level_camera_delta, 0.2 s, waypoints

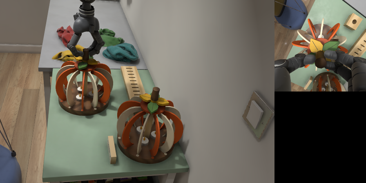R -147 587 1083, 0 100 1, 78 0 62, 20, tips 0 -23 158, 15 19 160, -15 20 160. Base. Camera 830, 8 57 82, 99 -13 0

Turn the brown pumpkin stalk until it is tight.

R500500500500526500485t500504498i500496498m500496498 B500500500
